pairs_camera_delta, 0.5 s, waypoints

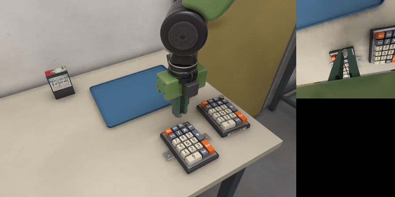R 84 42 567, 5 76 65, 89 -33 32, 13. Base. Camera 452, -5 -76 -65

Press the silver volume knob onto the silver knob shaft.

position x=+20 y=+15 z=-9 rotation rx=-0.1 ry=+0.2 rz=-0.2 grip=-13 | base forward=+0 left=+0 turn_left=+0.0
